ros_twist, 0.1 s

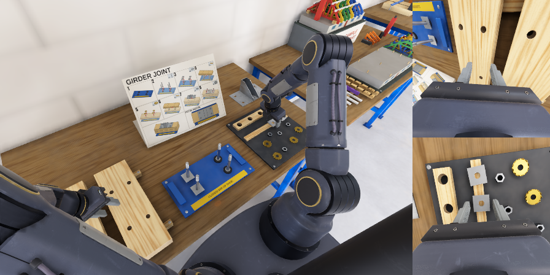R 438 -526 25, -1 -37 -93, -100 2 0, 53. L 429 252 97, 11 -42 -90, 5 91 -42, 42. Base. Camera 43 192 760, 51 -41 -76, -59 -80 3

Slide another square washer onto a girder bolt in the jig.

right_twist: {linear: {x: -0.001, y: -0.004, z: -0.014}, angular: {x: 0.00, y: 0.00, z: 0.00}}
right_gripper: {position: 0.053}
left_twist: {linear: {x: 0.000, y: 0.000, z: 0.000}, angular: {x: 0.00, y: 0.00, z: 0.00}}
left_gripper: {position: 0.042}
cmd_vel: {linear: {x: 0.000, y: 0.000}, angular: {z: 0.00}}
